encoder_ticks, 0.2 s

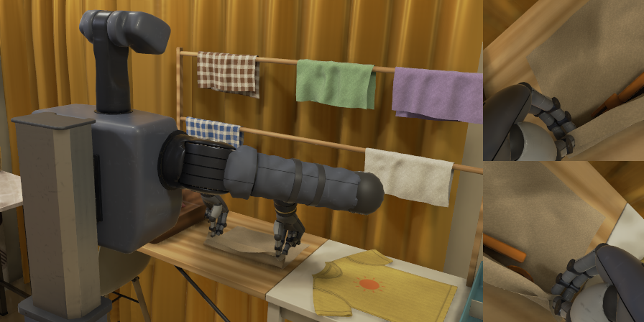R joints 73 58 -95 114 59 -69 66, 456 -239 43, -36 2 -93, 93 -6 -36, 0, tips 15 43 122, 23 57 124, 6 56 124, -10 43 56, -22 42 51. L joints 64 18 -84 97 50 -86 74, 472 -9 43, -36 2 -93, -93 6 36, 0, tips 16 -43 122, 24 -58 125, 6 -57 124, -10 -43 56, -22 -42 51. Torso joints 702. Base. Camera -715 -689 680, 86 43 -28, 46 -89 4
2873,2710,971,3339,2714,1262,2796,0,15,43,122,23,57,124,6,56,124,-10,43,56,-22,42,51,2781,2250,1096,3147,2622,1064,2893,0,16,-43,122,24,-58,125,6,-57,124,-10,-43,56,-22,-42,51,702,0,0,2048

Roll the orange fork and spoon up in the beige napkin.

2874,2691,974,3300,2746,1260,2768,0,17,56,117,22,49,121,6,50,121,-10,44,56,-22,41,51,2781,2238,1104,3101,2650,1071,2859,1,17,-56,117,22,-50,122,6,-49,120,-10,-43,55,-21,-42,51,702,0,0,2048
